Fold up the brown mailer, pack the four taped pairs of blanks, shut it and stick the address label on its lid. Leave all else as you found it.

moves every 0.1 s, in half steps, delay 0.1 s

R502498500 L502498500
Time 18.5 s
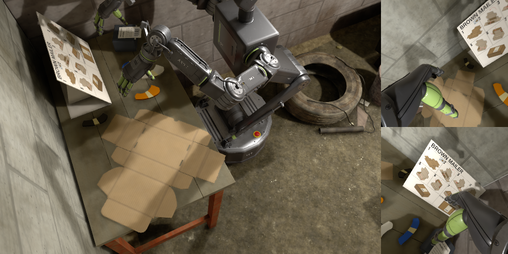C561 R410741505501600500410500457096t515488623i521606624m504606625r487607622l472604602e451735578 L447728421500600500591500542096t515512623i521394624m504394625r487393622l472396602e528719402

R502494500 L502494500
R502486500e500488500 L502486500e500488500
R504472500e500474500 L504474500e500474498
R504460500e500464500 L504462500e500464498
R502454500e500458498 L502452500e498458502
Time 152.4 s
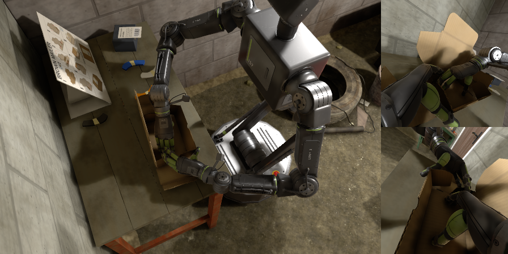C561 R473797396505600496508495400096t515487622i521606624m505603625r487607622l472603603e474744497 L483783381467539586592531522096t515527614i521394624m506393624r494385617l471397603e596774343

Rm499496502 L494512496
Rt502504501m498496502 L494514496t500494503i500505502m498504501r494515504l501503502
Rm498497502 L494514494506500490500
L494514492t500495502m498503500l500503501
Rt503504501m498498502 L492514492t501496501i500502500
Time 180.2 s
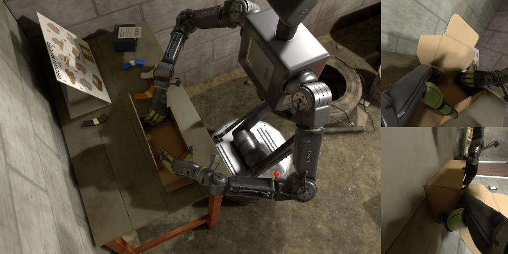C561 R449792419434565464547499412005t518535624i520556623m504555623r488554621l473558609e490754528 L481780378470540587595524522096t515513623i521397625m504397626r490399621l472400605e593770338

R506534504t499518494i501500500
R504534506496494516500r500501500
R504536506496494518500t499518494
Ri499500500
Rt499517494
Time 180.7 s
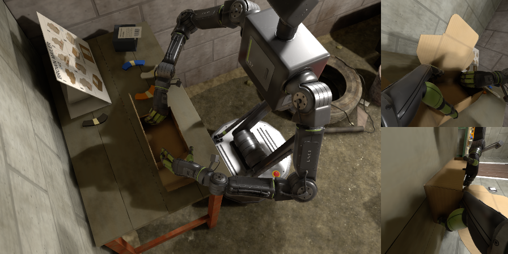C561 R450792419432564464547500412007t518533625i521556623m504554624r488555621l473558609e491755528 L481780378470540587595524522096t515513623i521397625m504397626r490399621l472400605e593770338

R500538506494494516500m500501500 Lt500497501
hold
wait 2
R500532504494496508500t499516494i500501500
R500528504492496502500t498514495i500502500
R498520502488496492500t499512496i501503501r500501501
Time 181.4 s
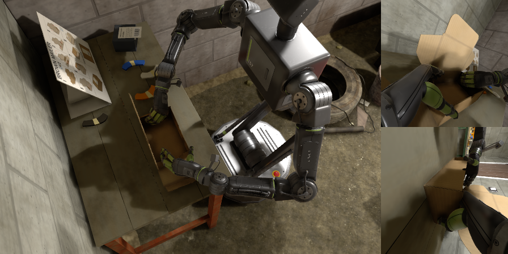C561 R450792419434566464547499412007t516533625i520557623m504555624r488555621l473558609e491754529 L481780378470540587595524522096t515513623i521397625m504397626r490399621l472401605e593770338

R498514502488498484500t500512496m500501500l500501500
R496508500488498482500t502511497i500502501m500501501
R500504498490496486500t503510498
Rt503509498
R504504498496496500500t503509498
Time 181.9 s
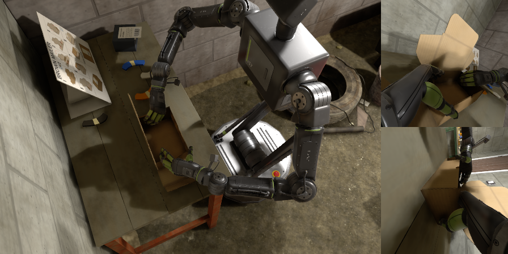C561 R450793419445573460545486412010t513534624i520560624m504557625r488557622l473559609e488751529 L480780378470540587595524522096t515513623i521397625m504397626r490399621l472400605e593770338

Ri500501500
hold
R500498500500500500500 L500498500500500500500
Rm500499499
L500500500
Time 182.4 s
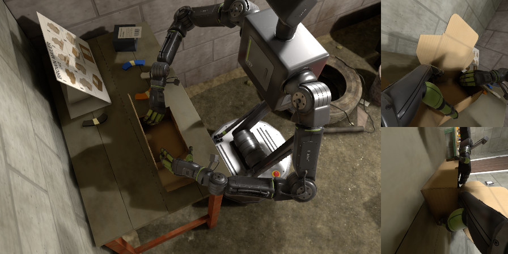C561 R450793419445573460545486412010t513534625i520561624m504557625r488557622l473559609e488751529 L480779378470540586595524522096t514513623i521397625m504397626r489399621l472400605e593770337

Rt502508498r500498499
hold
hold
R504502500498498498500 L502502502502500498500
R504504498 L502506504
R504504498498498498500r500499500 L502506504502500496500
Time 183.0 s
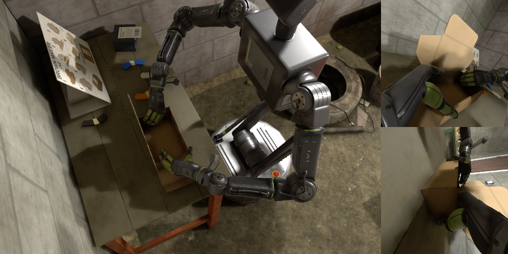C561 R449793419446574460546485412010t513534625i520561624m504557625r488557622l473559609e488750529 L480779377470540587595524522096t515513623i521397625m504397626r489399621l472400605e593770338

hold
hold
R500504496498498500500
R498504492498496500500t504516495i500497499m500498499r500498499l500499500
Rt505526490i500491498m500495498r500497499
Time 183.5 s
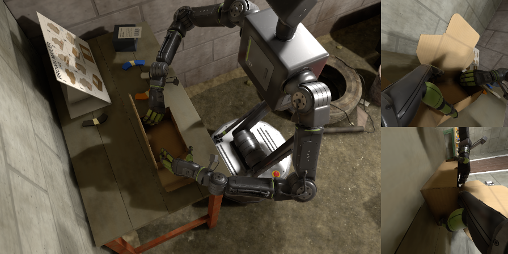C561 R449793418446573459546485413011t512533625i520561624m504557624r487557622l473559609e488750528 L480780378470540587595523522096t514512623i521397625m504397626r489399621l472400605e593770337

Rt506532486i500489496m500493497
Rr501497499l500498500
R504504496t506531486i500493497m500494498r501495498
R504504496498496502500l500497499
R504504496498496504500
